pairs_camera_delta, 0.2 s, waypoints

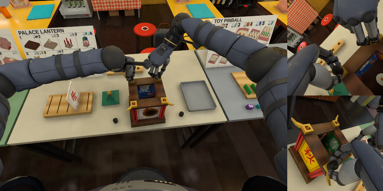R 70 -99 639, 0 56 83, -78 52 -35, 18, tips 14 31 124, 24 64 125, 6 63 124, -10 43 56, -22 42 51. L -60 -84 628, 1 56 83, -14 82 -55, 17, tips 15 -30 124, 24 -63 125, 6 -63 125, -10 -42 56, -22 -41 51. Base. Head 0 56. Camera 693, 0 -56 -83

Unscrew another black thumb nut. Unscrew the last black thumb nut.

R: position x=+0 y=+0 z=+0 rotation rx=+0.0 ry=-13.1 rz=-19.4 grip=-15 thumb thumb_x=+1 thumb_y=+8 thumb_z=-2 index index_x=-1 index_y=-5 index_z=-1 middle middle_x=+0 middle_y=-2 middle_z=-1 ring ring_x=+0 ring_y=-1 ring_z=+0 little little_x=+0 little_y=+0 little_z=+0 | L: position x=+1 y=+0 z=+0 rotation rx=+0.0 ry=-13.7 rz=-19.5 grip=-14 thumb thumb_x=+2 thumb_y=-8 thumb_z=-2 index index_x=-1 index_y=+4 index_z=-1 middle middle_x=+0 middle_y=+5 middle_z=-2 ring ring_x=+0 ring_y=-1 ring_z=+0 little little_x=+1 little_y=+0 little_z=+0 | base forward=+0 left=+0 turn_left=+0.0
